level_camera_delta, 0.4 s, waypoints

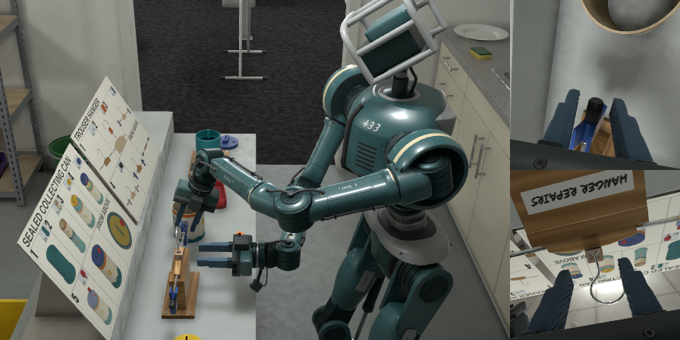R -121 972 1288, -100 0 0, 0 0 -100, 47. L -178 992 1447, -34 94 0, 94 34 0, 33. Base. Camera 1104, 0 49 87, 100 -1 0

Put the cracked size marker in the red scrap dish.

R459500500500500499486 L517426499500500500515 B500500500
